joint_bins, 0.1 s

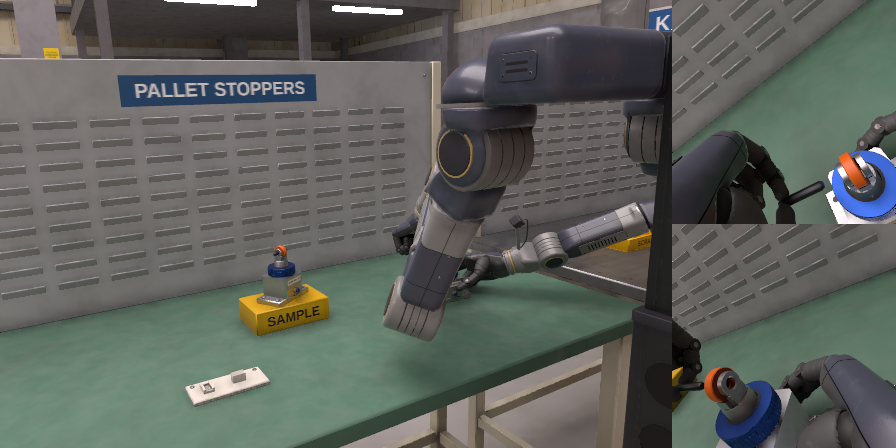R joints 72 55 -123 92 6 8 116, 470 -78 37, 6 91 -42, 100 -7 0, 59, tips 15 9 125, 24 84 126, 6 84 125, -10 42 56, -22 42 51. L joints 1 30 -42 102 -3 -95 42, 480 12 94, 0 -4 -100, -100 0 0, 0, tips 17 -35 106, 19 -53 108, 6 -45 63, -10 -42 56, -22 -42 51. Torso joints 630. Base. Camera -445 729 455, 86 -47 -22, -49 -87 -4

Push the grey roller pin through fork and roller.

128 128 128 128 128 128 128 118 128 128 128 128 128 128 128 128 128 128 128 128 128 128 128 128 128 128 128 128 128 128 1 128 128 128 128 128 128 128 128 128 128 128 128 128 128 128 128 128 128 128
